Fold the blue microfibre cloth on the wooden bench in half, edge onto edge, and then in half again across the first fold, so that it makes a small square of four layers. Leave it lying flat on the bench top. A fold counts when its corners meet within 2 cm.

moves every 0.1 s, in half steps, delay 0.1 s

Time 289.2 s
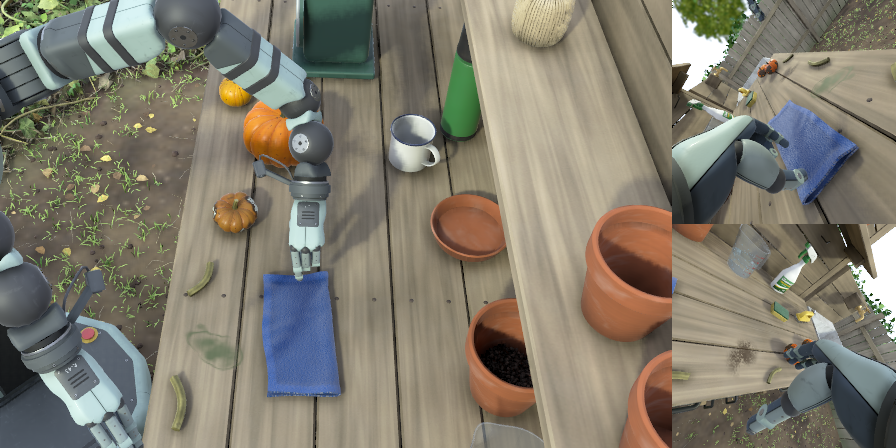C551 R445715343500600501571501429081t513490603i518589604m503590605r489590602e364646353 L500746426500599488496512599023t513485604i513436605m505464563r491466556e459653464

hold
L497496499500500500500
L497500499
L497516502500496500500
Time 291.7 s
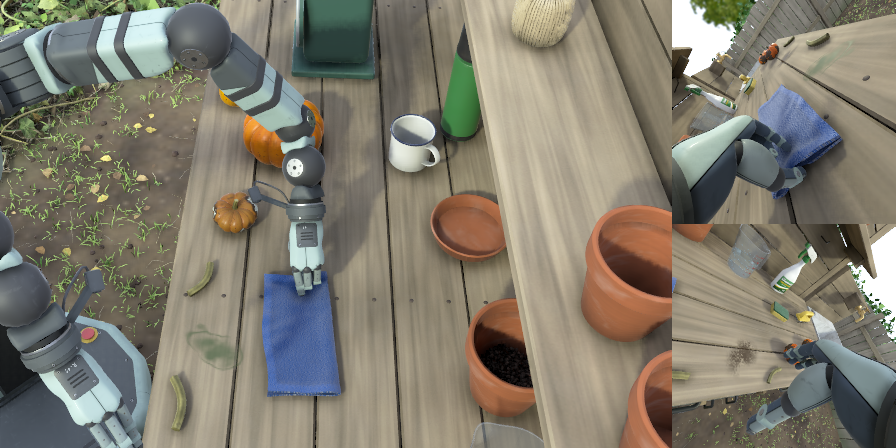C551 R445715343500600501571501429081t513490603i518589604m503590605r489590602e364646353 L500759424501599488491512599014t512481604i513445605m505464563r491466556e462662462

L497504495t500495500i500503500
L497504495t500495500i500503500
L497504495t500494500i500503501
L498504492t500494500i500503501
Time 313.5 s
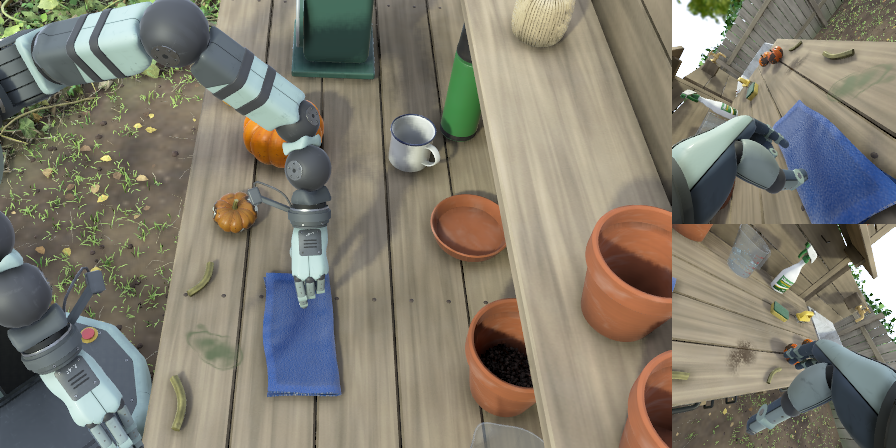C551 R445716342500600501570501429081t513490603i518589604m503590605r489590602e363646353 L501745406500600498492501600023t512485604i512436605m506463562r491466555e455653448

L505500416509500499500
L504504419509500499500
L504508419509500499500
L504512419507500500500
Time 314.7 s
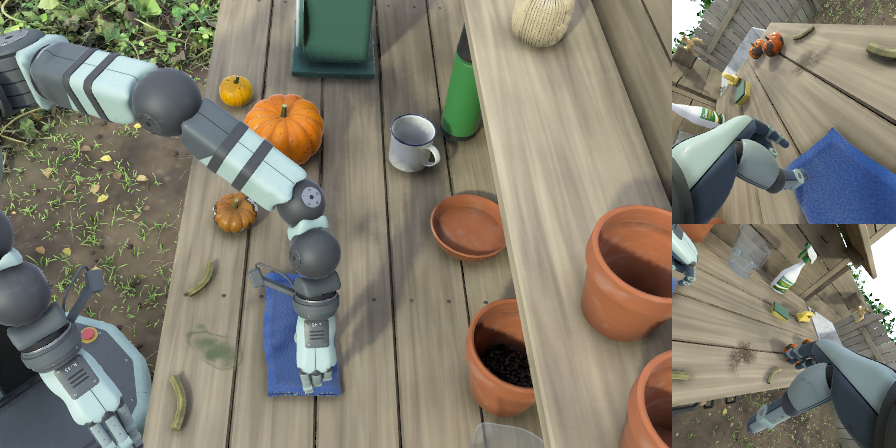C551 R445715343500600501571501429081t513490603i518589604m503590605r489590602e364645353 L504749377499600508492492599023t512485604i512436605m506463562r491466555e454667434

L497510502
L494528501
L494538501
L496534500
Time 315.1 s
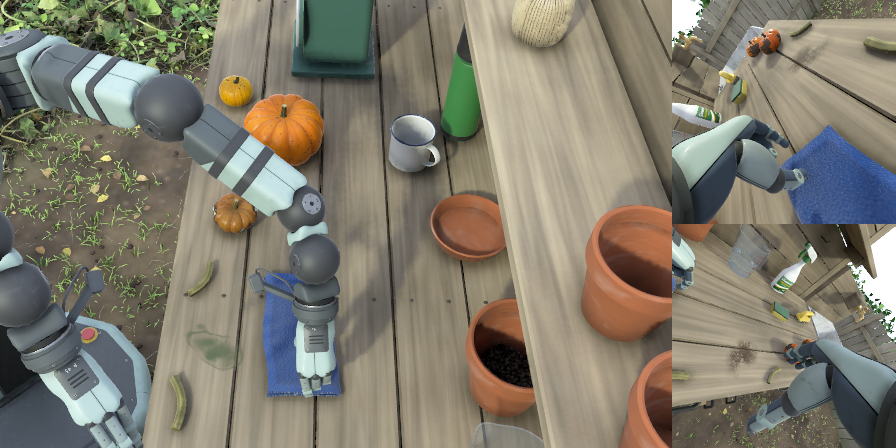C551 R445715343500600501571501429081t513490603i518589604m503590605r489590602e364645353 L504754377499600509492491599023t512485604i512436605m506463562r491466555e455671434

L496526500
L496520500
L496512500
L497504502
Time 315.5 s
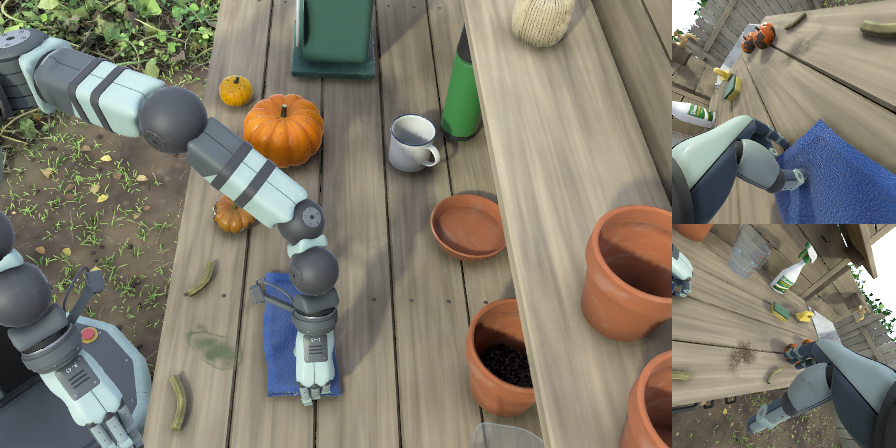C551 R445715343500600501571501429081t513490603i518589604m503590605r489590602e364645353 L504759377499600508492492599023t513485604i512436605m506463562r491466555e455675433

hold
hold
L496502505t500498500i500502500
L495502507t500494500i500505500
L495502507t500495500
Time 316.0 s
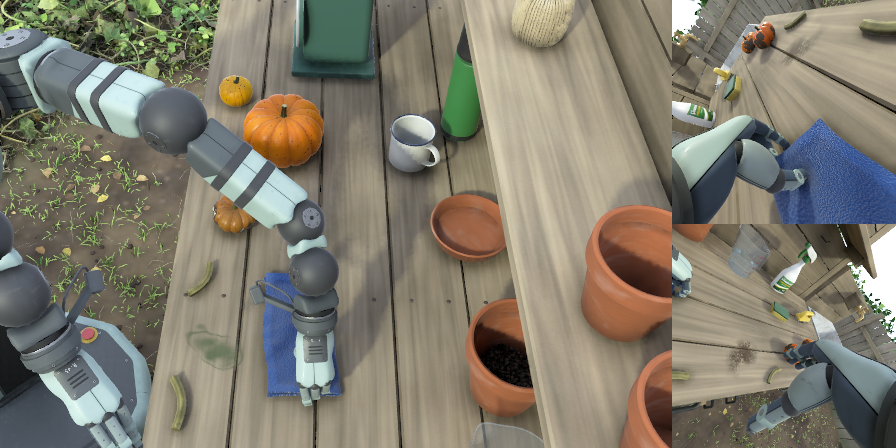C551 R445715343500600501571501429081t513490603i518589604m503590605r489590602e364646353 L504759377499600508492492599022t513484604i512436605m506463562r491466555e455675434

L496502509t500495500i500505500
L496500509t500496500i500505500
L495500507t500496500i500505500
L495502507t500496500i500505500
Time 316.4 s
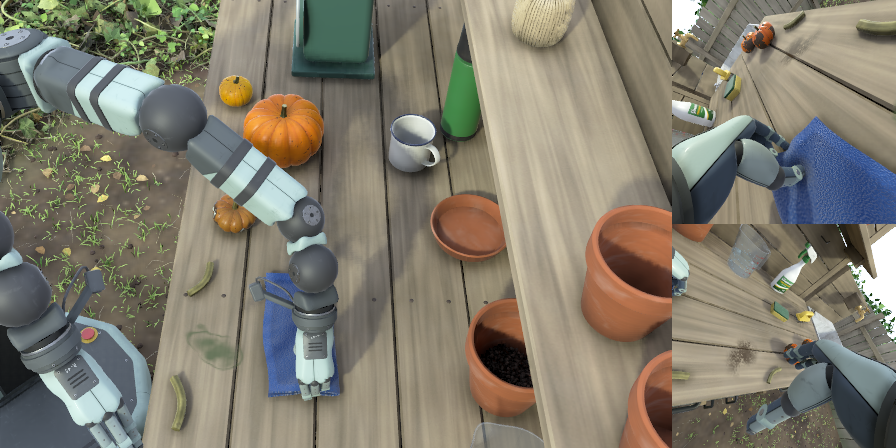C551 R445715343500600501571501429081t513490603i518589604m503590605r489590602e364646353 L503759379499600508492492599014t513479604i512442605m506463562r491466555e455674434

L495502507t500496500i500505500
L496500509t500496500i501506500
L496502509t500497500i501506500
L496502509t500497500i501506500
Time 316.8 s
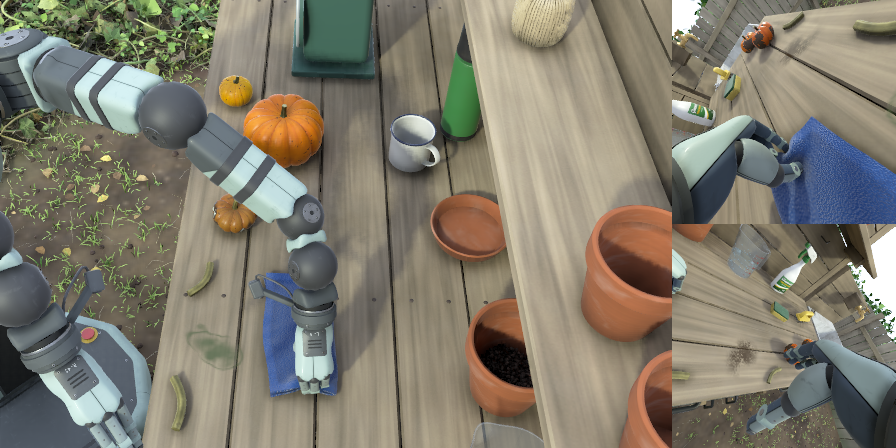C551 R445715343500600501571501429081t513490603i518589604m503590605r489590602e364646353 L503759380499600508492492599006t512474604i513448606m506463562r491466555e455673434

L496502509t500497500i501507499
L496502509t500497500i500507499
L496502509t501496500i501507499
Lt501496500i501507499
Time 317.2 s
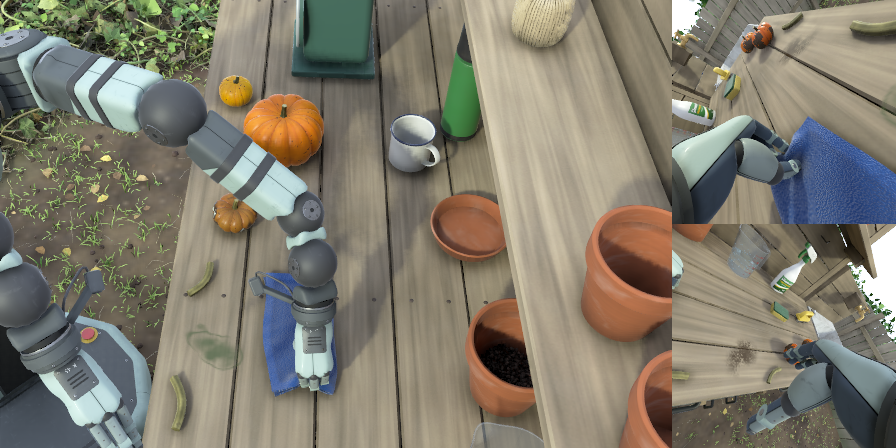C551 R445715343500600501571501429081t513490603i518589604m503590605r489590602e364646353 L503759381499600508492492599002t512472604i513452606m506463562r491466555e455672434

L497500506t501495500i501503499
L496484509t500494500
L495466512t501497499i501505498
L495456515499500498500t501490497i501511496
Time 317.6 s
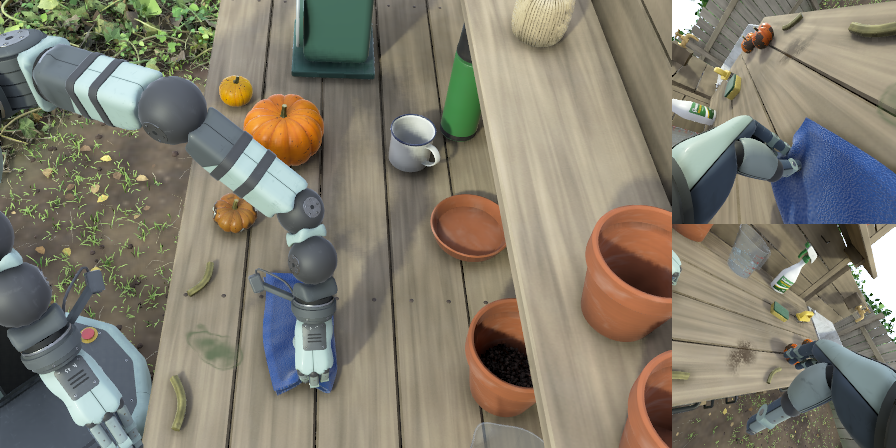C551 R445716343500600501571501429081t513490603i518589604m503590605r489590602e364646353 L503757382499600508492492599000t512472606i514454606m506463562r491466555e455668435

L494458517497500499500t502485495i503516494m500500497r500500497
L495472512t502481494i503517493
L496490505t502480493i503516493
Lt502479493m500500497r500500498
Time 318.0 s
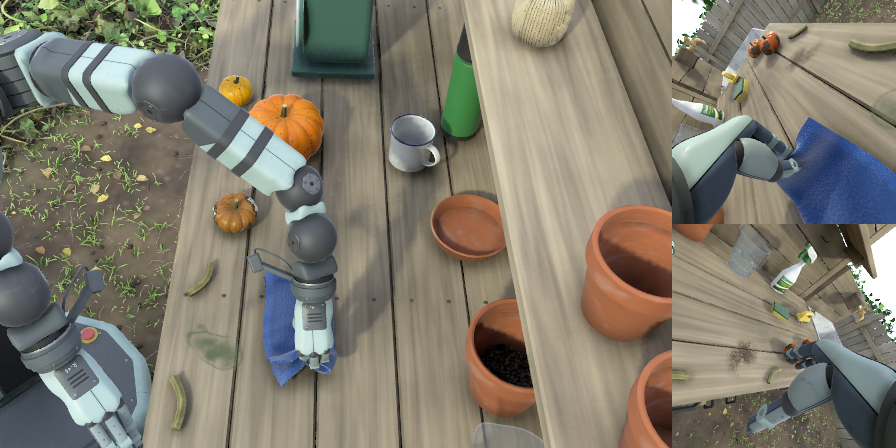C551 R445715343500600501571501429081t513490603i518589604m503590605r489590602e364645353 L503750385499600507492493599000t512472606i514459605m506463559r492466553e454663437

Lr500500498
Lt502480493m500500497r500500498
Lm500500497r500500498
Lr500499498
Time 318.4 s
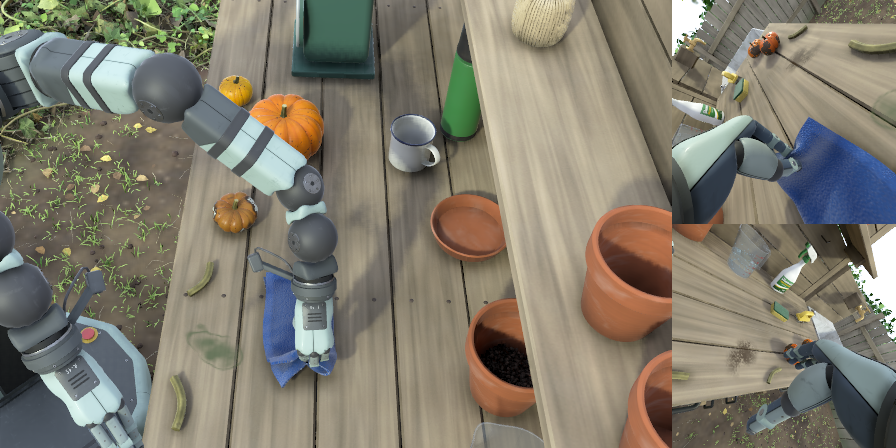C551 R445716343500600501571501429081t513490603i518589604m503590605r489590602e364645353 L503750385499600507492493599000t512472605i514458605m506463556r492466550e454663437

L496486509497500499500m500500498r500499498
L495464526495500499500m500499498r500499498
L494454541492500498500
L491458552487502498500r500499499
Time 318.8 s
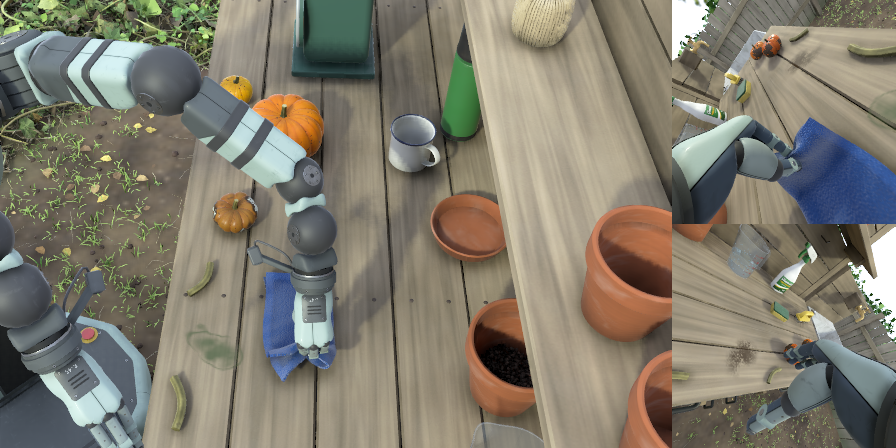C551 R445716343500600501571501429081t513490603i518589604m503590605r489590602e364645353 L503745389500600504491496600000t512472605i514458605m506462553r491465548e453657440

L490468559481502499500r500499499
L491480563476500498500
L493494567473500497500
L492508565471500498500
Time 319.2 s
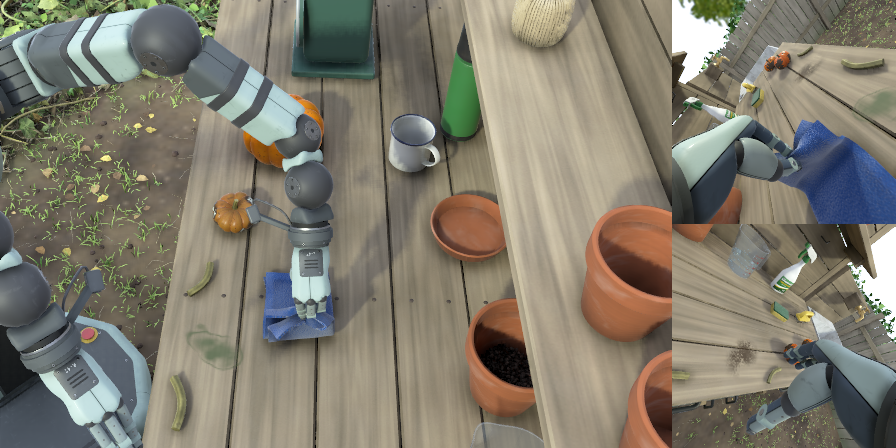C551 R445715343500600501571501429081t513490603i518589604m503590605r489590602e364646353 L501740401501599489492511599000t512471605i514458605m506462553r491464547e456651452

L491510549478500499500
L494504522490500499500
L496500505
hold
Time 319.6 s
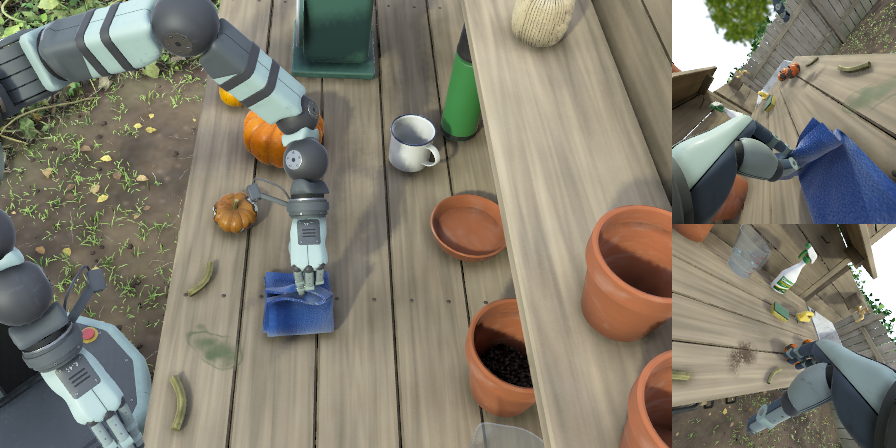C551 R445715343500600501571501429081t513490603i518589604m503590605r489590602e363646353 L501741410502597475492525597000t512471605i514458605m506462553r491464547e458654459

hold
hold
hold
L498498501
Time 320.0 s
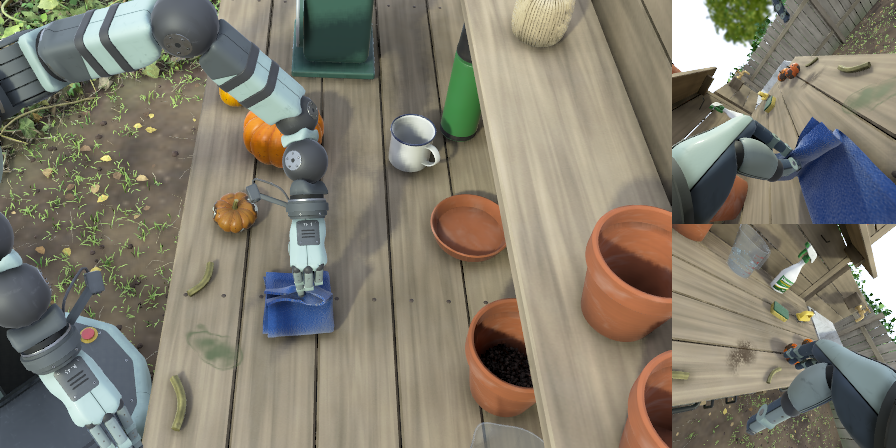C551 R445716343500600501571501429081t513490603i518589604m503590605r489590602e364646353 L501741409502597476492524597000t512471605i514458605m506462553r491464547e458654459

hold
L497498499
hold
hold
L495506524490500499500
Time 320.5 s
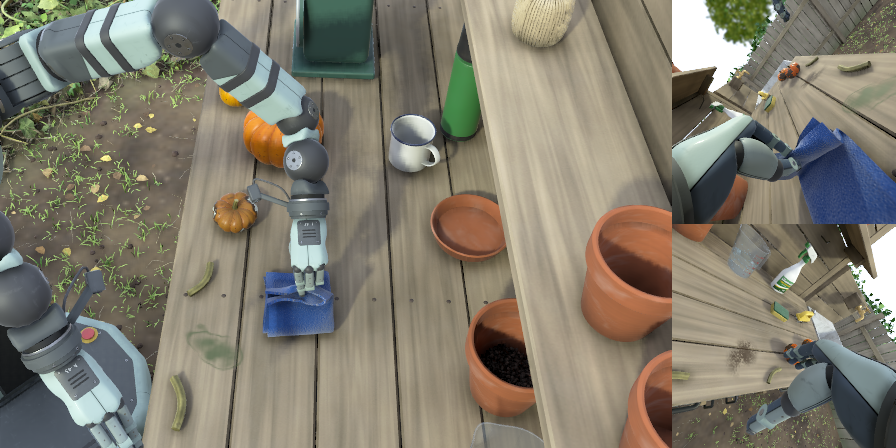C551 R445715343500600501571501429081t513490603i518589604m503590605r489590602e364646353 L501741409502597476492524597000t512471605i514458605m506462553r491464547e458654459

L492516546480500498500
L492524551478500499500
L494530545483500498500
L494538534487500498500
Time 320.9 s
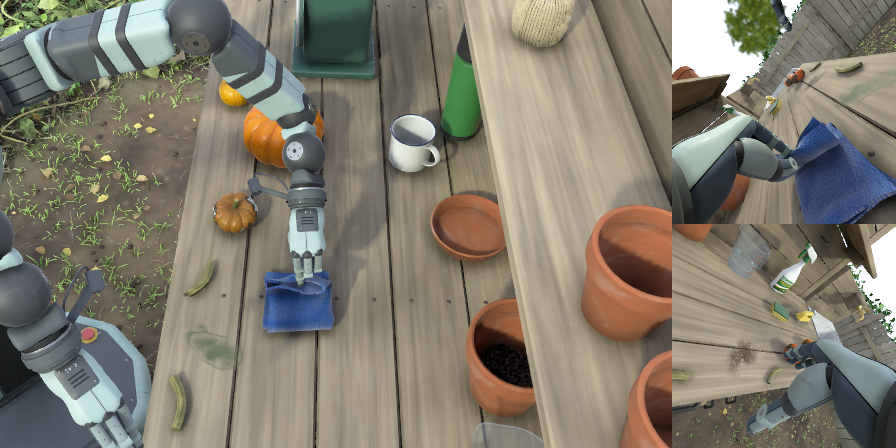C551 R445715343500600501571501429081t513490603i518589604m503590605r489590602e364646353 L501747419503593462492538592000t512471605i514458605m506462553r491464547e462662470

L492540523493500500500
L495524512
hold
L496498500
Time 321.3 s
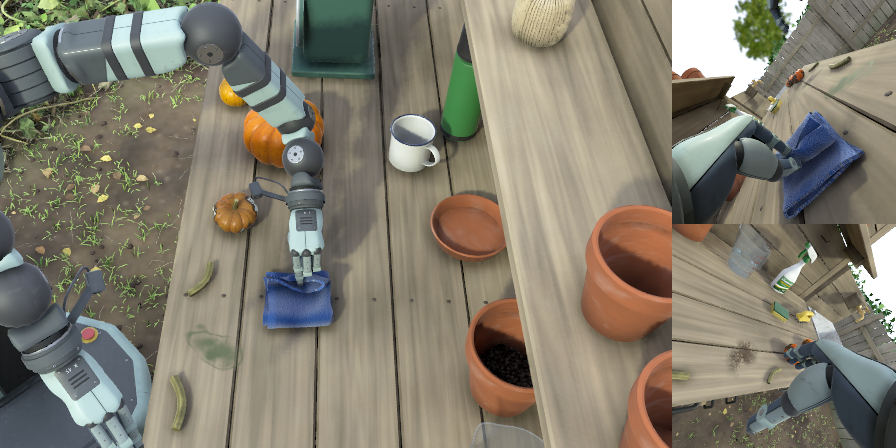C551 R445716343500600501571501429081t513490603i518589604m503590605r489590602e363646353 L500752422503591459492541591000t512471605i514458605m506462553r491464547e464668473

hold
hold
hold
L496498498
L495498496
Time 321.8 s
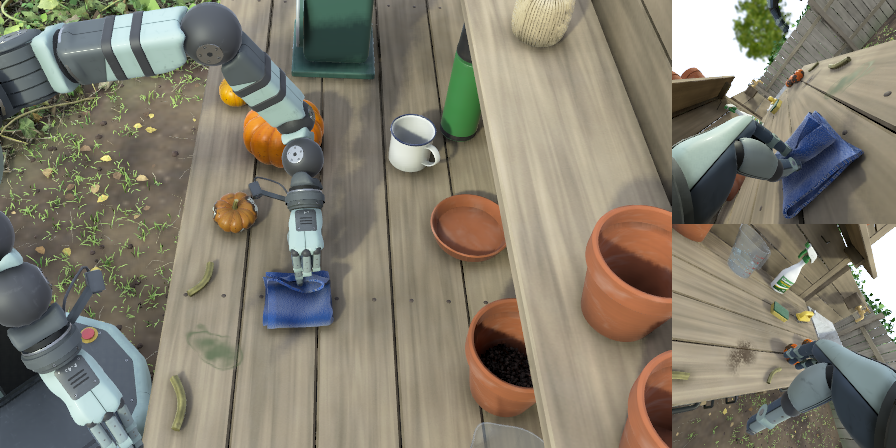C551 R445715343500600501571501429081t513490603i518589604m503590605r489590602e363646353 L500753422503591460492541591000t512471605i514458605m506462553r491464547e464668473

hold
L497496499
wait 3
Lt502484495i502514494r500500501
Lt501494497i500502498m500501504r500501504
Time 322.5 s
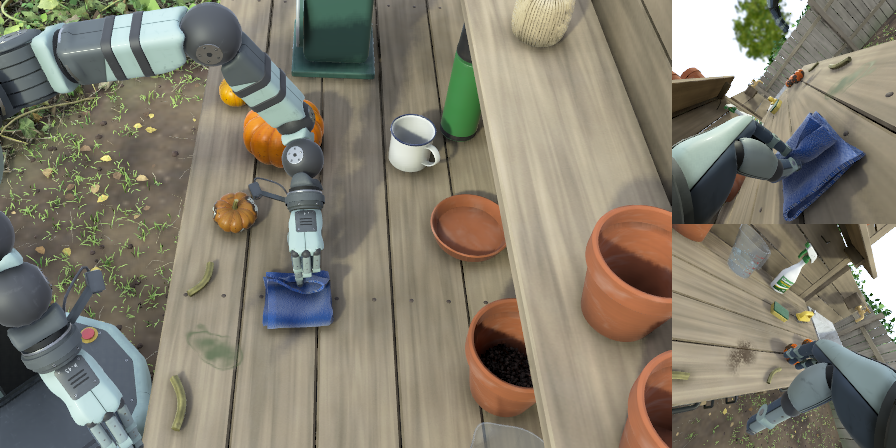C551 R445715343500600501571501429081t513490603i518589604m503590605r489590602e363646353 L500752422503591460492541591000t512471605i515458605m506462553r491464547e464668473

Lt500506499i498488500m500502507r500500505
Lt500510499i497481500m500500506r500502507
Lt501511500i498483500m500500503
Lt501507500i500491500m500500502
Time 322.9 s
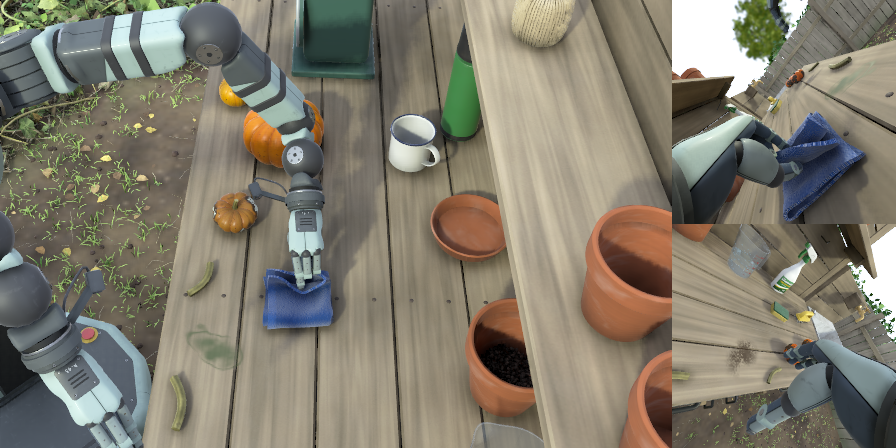C551 R445715343500600501571501429081t513490603i518589604m503590605r489590602e363646353 L500752422503591459492541591014t512479604i512441605m506463559r492466554e464668473

Lt500502500i500499500m500500502
hold
L494496510504500500500m500500502
L492492526514500501500
